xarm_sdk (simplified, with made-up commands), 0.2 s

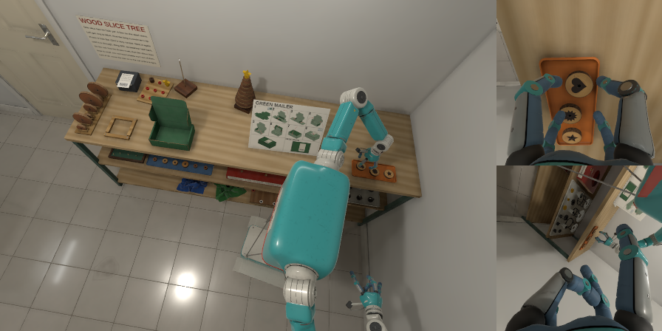R 344 -126 966, -9 88 -47, 19 48 86, 0, tips 0 23 84, 73 0 123, 0 12 125, -67 0 127. L 299 523 865, 0 0 -100, -81 59 0, 69, tips 0 41 123, 41 0 123, 0 -41 123, -41 0 123. Base. Camera -180 -367 2176, -10 43 -90, 95 32 5
right.set_servo_cartesian([344.2, -126.2, 965.7, 119.0, -12.1, 179.4])
right.set_gripper_position(0)
right.move_thumb(0.0, 22.8, 83.9)
right.move_index(72.8, 0.0, 123.4)
right.move_middle(0.0, 11.5, 125.0)
right.move_ring(-67.0, 0.0, 126.9)
left.set_servo_cartesian([298.7, 523.3, 865.2, -179.9, -0.1, -126.1])
left.set_gripper_position(467)
left.move_thumb(0.0, 41.4, 123.3)
left.move_index(41.0, 0.0, 123.5)
left.move_middle(0.0, -41.2, 123.4)
left.move_ring(-41.3, 0.0, 123.0)
base.move(0.0, 0.0, 0.0)

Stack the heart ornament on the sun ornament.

right.set_servo_cartesian([344.1, -126.2, 965.8, 119.0, -12.1, 179.4])
right.move_thumb(0.0, 23.2, 85.0)
right.move_index(73.1, 0.0, 123.6)
right.move_middle(0.0, 6.6, 123.6)
right.move_ring(-67.4, 0.0, 126.8)
left.set_servo_cartesian([301.4, 518.5, 845.0, -179.9, -0.1, -126.1])
left.move_thumb(0.0, 41.7, 123.4)
left.move_index(41.3, 0.0, 123.5)
left.move_middle(0.0, -41.3, 123.6)
left.move_ring(-41.2, 0.0, 123.6)
